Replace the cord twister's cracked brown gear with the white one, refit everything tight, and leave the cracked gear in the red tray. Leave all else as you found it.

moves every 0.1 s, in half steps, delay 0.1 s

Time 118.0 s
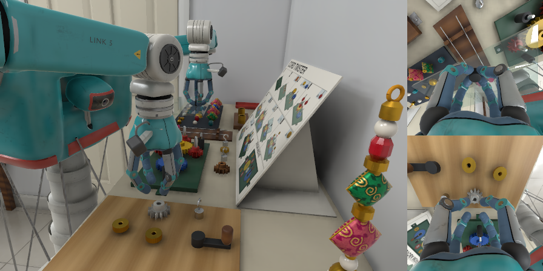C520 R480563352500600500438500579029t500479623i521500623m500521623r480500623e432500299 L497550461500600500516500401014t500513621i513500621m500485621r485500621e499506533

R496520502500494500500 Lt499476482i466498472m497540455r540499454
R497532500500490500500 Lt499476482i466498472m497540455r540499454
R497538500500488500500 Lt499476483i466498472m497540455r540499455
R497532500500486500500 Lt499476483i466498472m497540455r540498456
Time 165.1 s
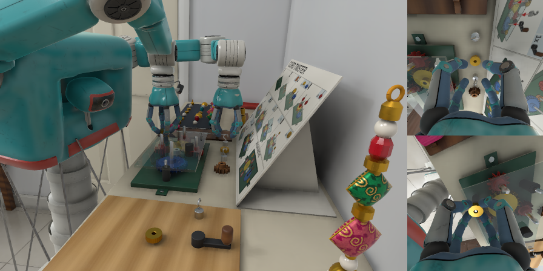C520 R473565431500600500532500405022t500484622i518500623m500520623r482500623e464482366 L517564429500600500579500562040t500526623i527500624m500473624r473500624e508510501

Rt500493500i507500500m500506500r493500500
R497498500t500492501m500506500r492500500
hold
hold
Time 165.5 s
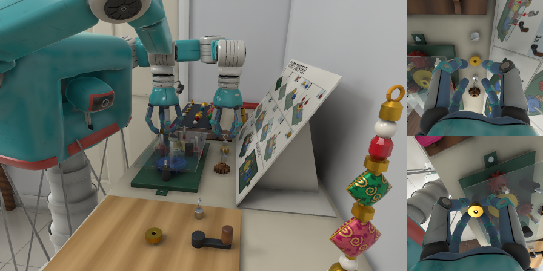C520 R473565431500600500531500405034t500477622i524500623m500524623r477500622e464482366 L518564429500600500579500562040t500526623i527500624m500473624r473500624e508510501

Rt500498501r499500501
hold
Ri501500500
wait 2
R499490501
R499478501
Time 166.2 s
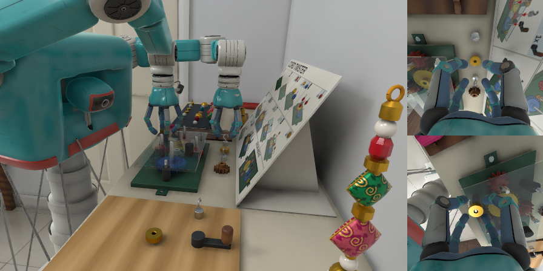C520 R473565431500600500532500405040t500473623i527500623m500527623r474500623e464482366 L518564429500600500579500562040t500526623i527500624m500473624r473500624e508510501

R498464496500490500500
R500452486500470500500
R501452467500448500500e491486458
R503464439500430500500e490494432
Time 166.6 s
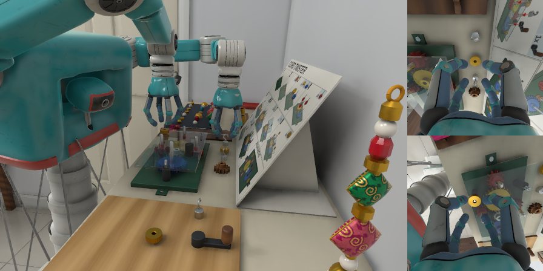C520 R473557429500600500546500411040t500473623i527500623m500527623r474500623e463479363 L518564429500600500579500562040t500526623i527500624m500473624r473500624e508510501

R505478414500418500500e488508405
R507488391500408500500e482520389
R509494378500400500500e472528382
R509496375500396500500e461530382
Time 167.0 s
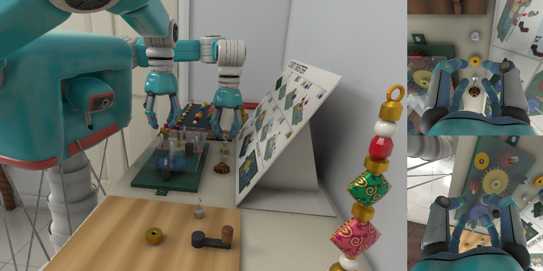C520 R475553409500600500590500456040t500473623i527500623m500527623r474500623e460480344 L518564429500600500579500562040t500526623i527500624m500473624r473500624e508510501

R509496378499392499500e454536389
R507496382499390499500e454570392
R509498384500392500500e452594399
R509498384499396501500e446572418
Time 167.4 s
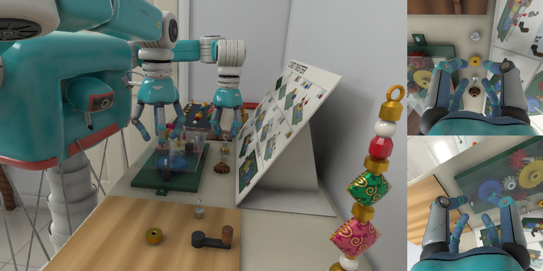C520 R477552382500600501594500535040t500473623i527500623m500527623r474500623e450490318 L517564429500600500579500562040t500526623i527500624m500473624r473500624e508510501

R507496391499400499500
R506496392499402499500
R506498390499406499500
R509502389499406499500
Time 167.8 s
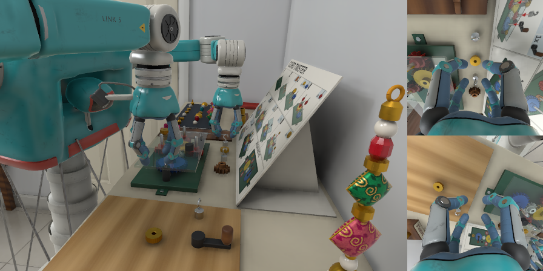C520 R479552357500600500547500589040t500473623i527500623m500527623r474500623e437501302 L517564429500600500579500562040t500526623i527500624m500473624r473500624e508510501

R508506397499408499500
R505518419499416499500
R503530445500428500500e470510485
R501536470500450500500
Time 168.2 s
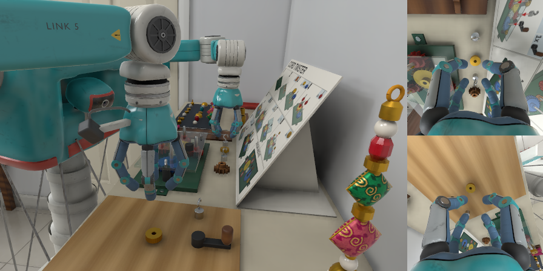C520 R481556337500600500484500599040t500473623i527500623m500527623r474500623e424504294 L517564429500600500579500562040t500526623i527500624m500473624r473500624e508510501

R501534490499476499500
R499520499499492499500
hold
hold
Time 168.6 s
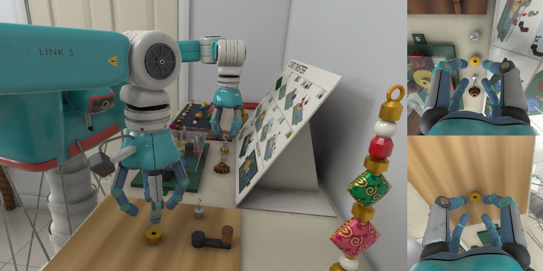C520 R481562335500600500467500594040t500473623i527500623m500527623r474500623e422507293 L517564429500600500579500562040t500526623i527500624m500473624r473500624e508511501

R497512500 L499514501
R496528499 L499530501
R497546500 L497546500
R500552500 L497552500
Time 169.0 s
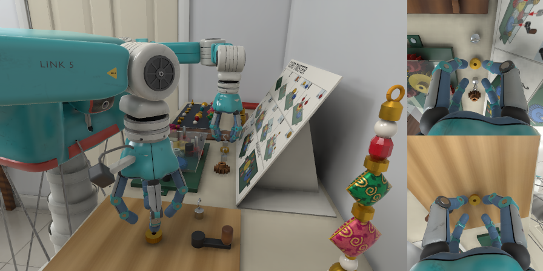C520 R481567334500600500467500595040t500473623i527500623m500527623r474500623e422508293 L518568429500600500579500562040t500526623i527500624m500473624r473500624e508512501

R499542499 L497540500
R497522500t500505500i496500500m500497501r505500500 L499520501t500495500i495500500m500505500r505500500
R499508501t500511500i489500500m500489501r511500500 L500506500t500491500i491500500m500510500r510500500
R499502501i489500500m500489500r506500500 L499502501t500495498i492500497m500508497r508500497
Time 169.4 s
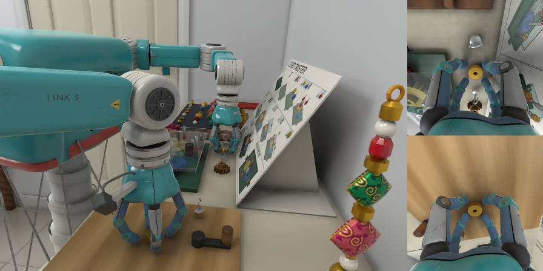C520 R481575334500600500467500595037t500476623i525500623m500526623r476500623e422512292 L517576429500600500579500562035t500524623i525500624m500475624r475500624e508517501

Rt500506500i495500500m500494500r506500500 Lt500497499i496500499m500504499r504500499
Rt500501499m500498499r503500499 Lt500498499i497500499m500503499r503500499
Rt500506497i492500496m500490495r511500495 Lt500492497i490500496m500510496r511500496
Rt500512493i483500491m500481490r519500490 Lt500487494i482500491m500519491r519500491
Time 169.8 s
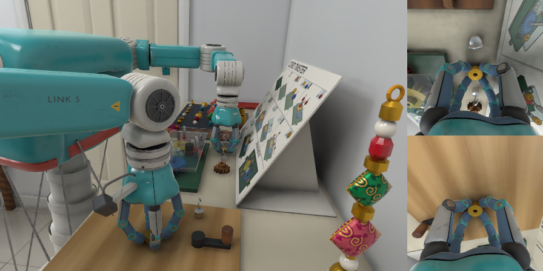C520 R481575334500600500467500595024t500482623i519500623m500519624r481500624e422513292 L517577429500600500579500562024t500519622i519500622m500481622r481500623e508518501

Rt500516492i478500488m500477487r523500487 Lt500485492i479500488m500521488r521500488
Rt500515492 Lt500486493i480500489m500520489r520500489
R499494507500482500500i480500489 L499492499
R498488517500450500500 L499482499
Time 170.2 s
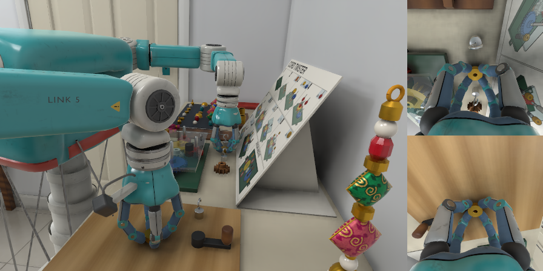C520 R481575334500600500466500594020t500484622i516500622m500517623r483500623e422513292 L517577429500600500579500562020t500517622i517500622m500484622r483500622e508518501

R498478540500422500500 L499466501
R499464565500408500500 L499448501
R498452589500398500500e550482526 L492438500500496500500
R498446600499392499500 L479438499500488500500
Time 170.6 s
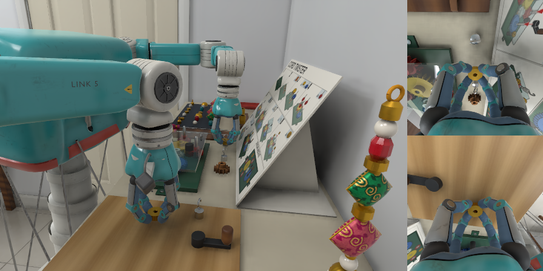C520 R481570345500600500419500559020t500484622i516500622m500517623r483500623e427512295 L517569429500600500578500562020t500517622i517500622m500484622r483500622e508514501

R497444608500388500500 L460440498500480500500
R497444610500388500500 L442450497500474500500
R498452603501392499500 L438462496500470500500
R495466592500398500500 L439478497500472500500
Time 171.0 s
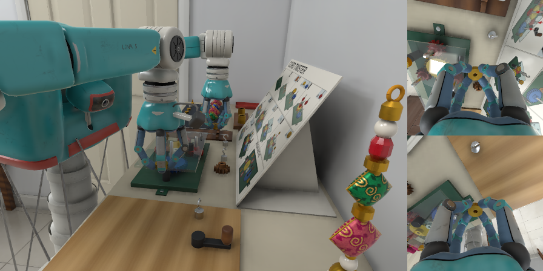C520 R481558368500600500402500479020t500484622i516500622m500517623r483500623e442508305 L508557428500600500567500574020t500517622i517500622m500484622r483500622e508507501

R497488569500408500500 L455498498500478500500
R498514542501422499500e526512528 L474518498500486500500
R498528520501446499500e513516515 L490528499
R499528507500474500500e506516506 L496524499500498500500
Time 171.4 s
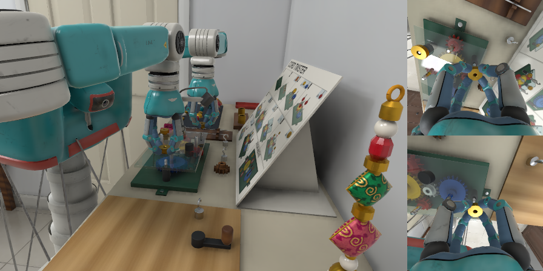C520 R480558381500600500434500425020t500484622i516500622m500517623r483500623e452509315 L500559427500600500556500583020t500517622i517500622m500484622r483500622e508506500

R499522501 L497516500
R497518500 L497514500
R497512500 L499510501
L499504501
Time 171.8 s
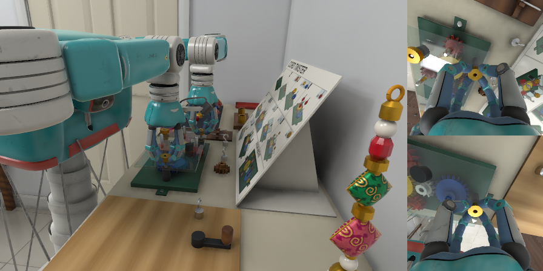C520 R480563382500600500439500420020t500484622i517500622m500517623r483500623e453512315 L500563427500600500555500583020t500517622i517500622m500484622r483500622e508509500

R496500502
hold
hold
R496500502501542501500 L499500501501540501500
R496500502501584501500 L499500501501584501500
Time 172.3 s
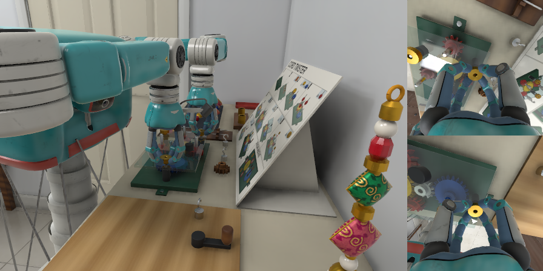C520 R480564382500600500437500423020t500484622i517500622m500517622r483500622e453513315 L500563427500600500558500581020t500517622i517500622m500483622r483500622e508509500

R496500502500608500500 L499500501500606500500
R496500502500616500500 L499500501500616500500
R496500502501620501500 L499500501500620500500
R496500502500622503500e500494500 L499500501500620500500
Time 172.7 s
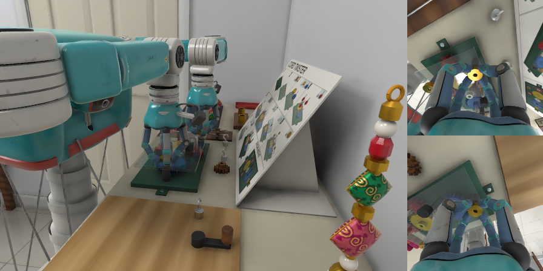C520 R480564381501600500400501492020t500484622i517500622m500517622r483500622e452513315 L500563427500600500599500515020t500517622i517500622m500484622r483500622e508510500

R497500503500620503500 L499500501500620500500
R497500503499622501500 L499500501500622500500
R497500503500622500500 L499500501500622500500
R497500503500622500500m501479489r521499488 L499500501500622500500
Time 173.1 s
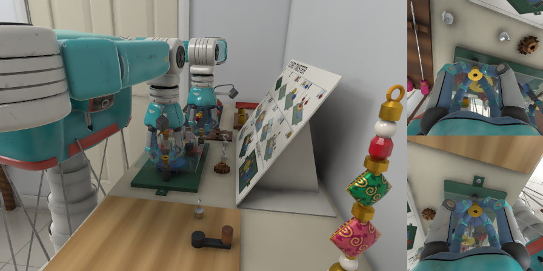C520 R480564381500600500431500573020t500484622i517500622m500517622r483500622e452511315 L500563427500600500574500432020t500517622i517500622m500484622r483500622e508511500

R497500503501622501500e499490499 L499500501500622500500
R497500503501620501500 L499500501500620500500
R497500503500622500500 L499500501500622500500
R497500503500620500500 L499500501500620500500
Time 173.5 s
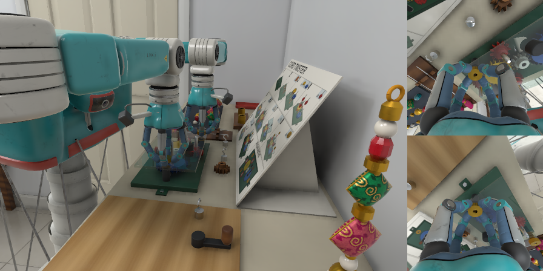C520 R480564381500600500513500599020t500484622i516500622m500517622r483500622e452510315 L500563427500600499493499400020t500517622i517500622m500484622r483500622e508513500

R497500503501622501500 L499500501500620500500
R497500503501622501500 L499500501501620499500
R499500501500620500500 L499500501501620499500
R499500501500620500500e500490503 L499500501501620501500e500498500
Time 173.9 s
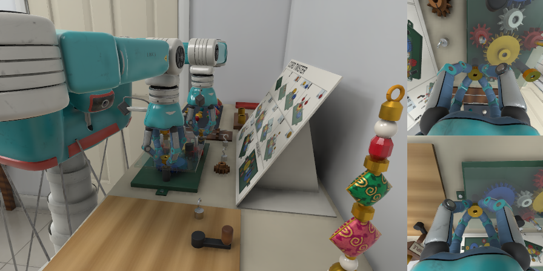C520 R480564381500600500586500551020t500484622i516500622m500517623r483500623e452509315 L500563427500600500418500443020t500517622i517500622m500484622r483500622e508513500

R499500501501622501500 L499500501501622501500
R499500501501620501500 L499500501500620500500
R499500501500620500500 L499498501500618500500
R499500501500622500500 L499498501500620500500
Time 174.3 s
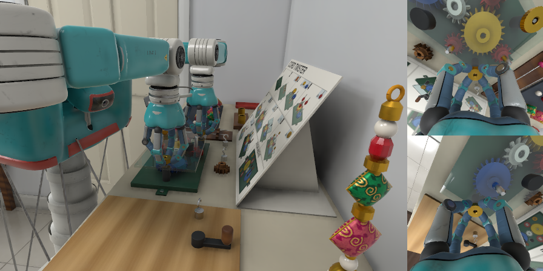C520 R480564382500600500594500466020t500484622i516500622m500517623r483500622e452508315 L500563427500600500404500528020t500517622i517500622m500483622r483500622e508513500

R499500501500622500500 L499500501501620501500
R499500501500620500500t500511494i485499492m501484492r516499492e499488499 L499500501501618501500t500490495i485500493m500515492r515500492
R497500500500612500500t500504498i494500498m500494498r506500498 L499500501500610500500t500496499i495500498m500505498r505500498
R497500500500594500500t500499500i501500500m500501500r499500500 L499498501500592500500t500501500i501500500m500499500r499500500
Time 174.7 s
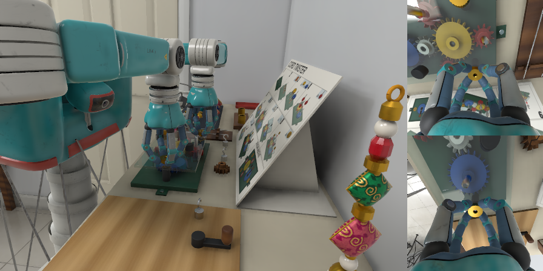C520 R480564382500600500533500406020t500484622i517500622m500518623r483500623e452506315 L500563427500600500461500592020t500517622i517500622m500483622r483500622e508514500

R497500500500536500500t500498500i502500500m500502500r498500500 L499500501500534500500t500502500i502500500m500498500r498500500
R497500500500472500500t500497500i503500500m500503500r497500500 L499500501500470500500t500503500i503500500m500497500r497500500
R497500500500424500500t500496500i503500500m500504500r496500500 L499498501500422500500t500503500
R499498501500396500500t500495500i505500500m500504500r495500500 L499496501500394500500t500502500
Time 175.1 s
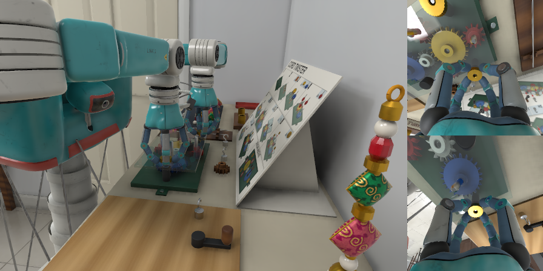C520 R480564382500600500524500403026t500481623i520500623m500520623r481500623e452506315 L500564427500600500470500595026t500520622i520500622m500480622r480500622e508515500

R499496501500384500500i504500500 L499496499499384499500i501500500m500499500r498500500
R499496501500382500500e500500500 L499498499500382497500t500502500i502500500m500498500r497500500
R499496499500382500500 L497498500500382500500t500502501i503500501m500497501r497500501
R499498499500384500500 L499496501500382500500t500502501
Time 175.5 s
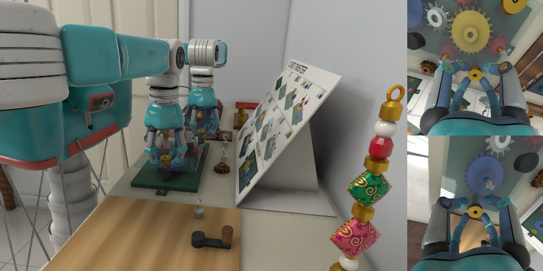C520 R480564382500600500589500455034t500477623i524500623m500524623r476500623e452507315 L500563427500600500408500538030t500522622i521500622m500479622r478500622e508514500

R499500501500384500500 L499498501500384500500t500502501i502500501
R499496501500380500500 L500496500499382499500
R497496500500382500500 L497498500499382499500m500499500r499500500e500492500
R500498500501384499500 L497498500500382500500i501500500
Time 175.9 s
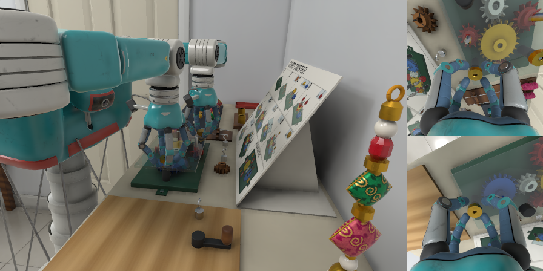C520 R480564382500600500591500541034t500477623i524500623m500524623r476500623e452509315 L500563427500600500412500453034t500524623i523500623m500477623r477500623e508514500

R500498500501382499500e500504500 L499498501500382500500
R500496500499382499500 L500496500500382500500
R497496500499382499500 L499496501499382499500
R497498500500382500500 L497496500499382499500
